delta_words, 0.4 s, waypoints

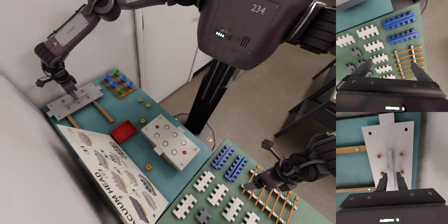R -446 681 529, 0 100 0, -71 0 70, 26. L 384 557 100, 0 100 0, 92 0 39, 110. Base. Camera 740, 8 83 55, 100 -9 0

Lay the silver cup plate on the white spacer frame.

R down 20 tipaway 0 L right 1 down 1 tipaway 0 B500500500
